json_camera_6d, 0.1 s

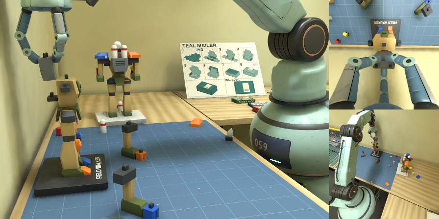R -232 -109 661, -1 96 26, -30 25 -92, 22, tips 0 -16 144, 12 3 144, -25 14 146. Base. Camera 1099, 0 -97 -23
{"arm": {"position": [-0.232, -0.109, 0.661], "rotation": [0.955, 0.087, -0.282, -0.295, 0.250, -0.922], "gripper": 0.022, "thumb": [0.000, -0.016, 0.144], "index": [0.012, 0.003, 0.144], "middle": [-0.025, 0.014, 0.146]}, "base": [0.000, 0.000, 0.000]}

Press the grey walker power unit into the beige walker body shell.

{"arm": {"position": [-0.232, -0.094, 0.664], "rotation": [0.954, 0.089, -0.285, -0.298, 0.249, -0.922], "gripper": 0.007, "thumb": [0.000, -0.010, 0.142], "index": [0.002, 0.003, 0.140], "middle": [-0.010, 0.005, 0.140]}, "base": [0.000, 0.000, 0.000]}
